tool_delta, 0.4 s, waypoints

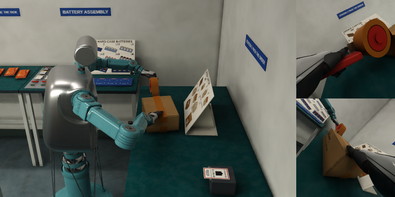R 22 1014 1657, 18 92 34, 42 -39 82, 30, tips 56 104 74, 27 143 97, 5 153 102. L 34 981 2189, 36 88 -31, -91 40 8, 0, tips 65 -95 79, 21 -39 76, 5 -40 68. Base. Camera 1066, -1 45 90, 100 1 0

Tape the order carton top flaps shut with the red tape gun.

R499494507506500501485t499500500i499494505m500489511 L461505477500501500500t499500500i501499492m501498493 B500500500
